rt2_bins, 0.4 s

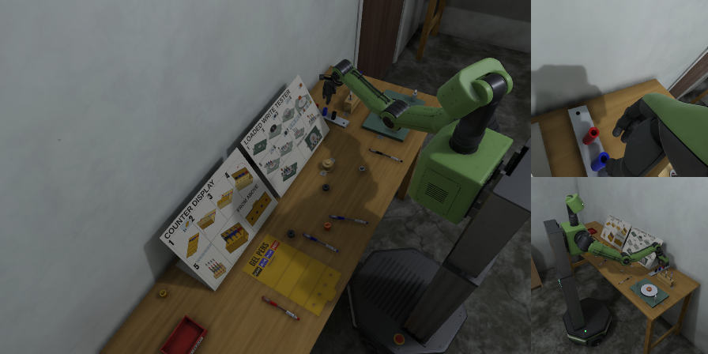R 705 -297 92, 0 26 -97, 70 -69 -19, 32, tips 15 24 124, 23 71 125, 6 70 125, -10 40 65. Base. Camera -83 753 1294, 47 -37 -80, -73 -68 -11

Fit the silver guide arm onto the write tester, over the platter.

0 127 135 103 128 128 134 166 128 124 128 128 130 128 128 130 128 128 128 129 128 128 128
